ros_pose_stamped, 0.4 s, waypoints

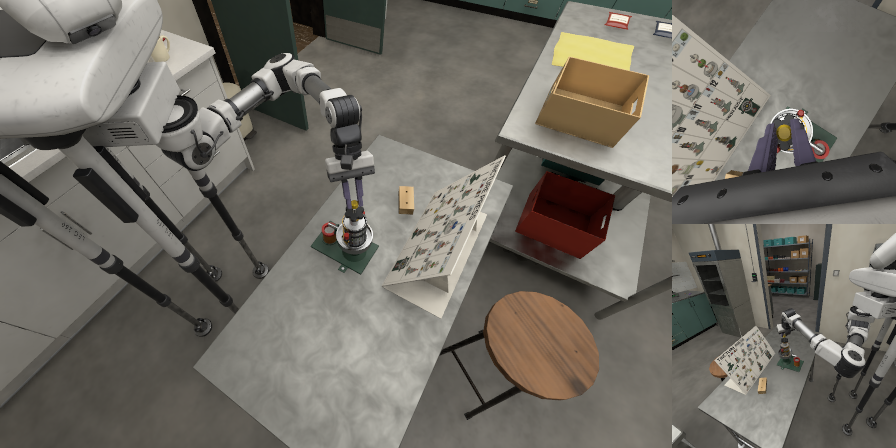R 671 -146 274, 9 -49 -87, -98 -20 1, 19. Base. Camera 646 -635 928, -3 54 -84, 100 -2 -5
pose: {position: {x: 0.6708, y: -0.1462, z: 0.2744}, orientation: {x: 0.749, y: -0.610, z: 0.198, w: 0.165}}
gripper: {position: 0.0187}
base: {forward: 0.0000, left: 0.0000, turn_left: 0.000}

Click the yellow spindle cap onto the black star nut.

pose: {position: {x: 0.6703, y: -0.1461, z: 0.2548}, orientation: {x: 0.748, y: -0.611, z: 0.201, w: 0.164}}
gripper: {position: 0.0098}
